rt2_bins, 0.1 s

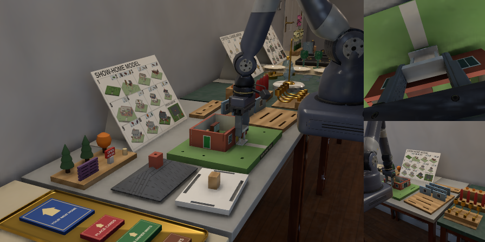R 345 136 70, 0 0 -100, 2 100 0, 55. Base. Camera -65 1354 509, 44 -84 -30, -89 -46 -1

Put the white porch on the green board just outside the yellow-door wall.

0 128 128 127 128 128 128 150 128 128 128
